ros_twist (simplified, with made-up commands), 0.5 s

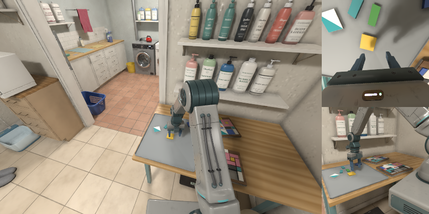R 562 85 60, 0 0 -100, 12 -99 0, 62. Base. Camera 9 155 749, 78 4 -62, 5 -100 0

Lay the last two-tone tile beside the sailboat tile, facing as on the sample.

twist: {linear: {x: 0.120, y: 0.179, z: -0.018}, angular: {x: -0.01, y: 0.00, z: 0.20}}
gripper: {position: 0.062}
cmd_vel: {linear: {x: 0.000, y: 0.000}, angular: {z: 0.000}}
